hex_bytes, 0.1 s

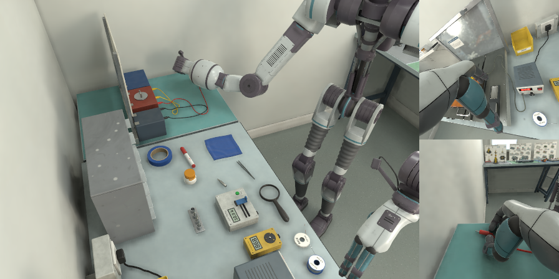R -72 1089 1705, -6 84 54, 100 1 9, 5, tips 25 40 132, 27 77 135, 9 55 93. L 364 769 387, 0 100 0, 70 0 71, 119, tips 21 13 152, 30 -130 154, 6 -130 154. Base. Camera 1088, -1 69 73, 100 2 0

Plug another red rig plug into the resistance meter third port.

800800800800800800FFF80080D8008007F3800800800800800800800800800800000800800800800800800800800800800800800
